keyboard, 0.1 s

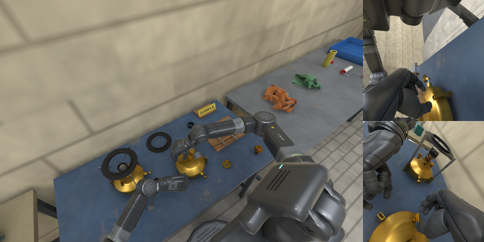R -50 819 474, 1 100 0, -100 1 1, 22, tips 15 28 125, 23 66 126, 6 65 126, -10 41 63, -22 39 58. L -37 842 362, 25 70 66, -95 6 29, 15, tips 15 -26 125, 15 -68 125, 7 -43 74, -10 -40 66, -22 -39 60. Base. Camera 939, -4 74 67, 100 5 0

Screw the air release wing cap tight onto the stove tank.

R> q9
